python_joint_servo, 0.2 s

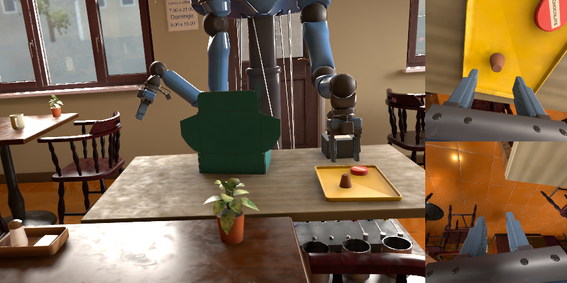R joints 70 -3 135 0 -104 -1, 208 -576 172, 16 -44 -88, 94 34 0, 34. L joints -2 42 57 -1 -89 2, 709 193 97, 17 0 -98, 0 100 0, 60. Torso joints 643. Base. Camera 1871 -120 484, -96 -8 -26, -6 100 -7
right.servo_j([1.230, -0.056, 2.363, 0.002, -1.815, -0.010])
right.gripper.move(0.034)
left.servo_j([-0.039, 0.737, 0.990, -0.009, -1.554, 0.037])
left.gripper.move(0.060)
torso.move(0.643)
base.move(0.000, 0.000, 0.000)

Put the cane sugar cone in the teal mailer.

left.servo_j([-0.039, 0.749, 0.871, -0.009, -1.447, 0.037])
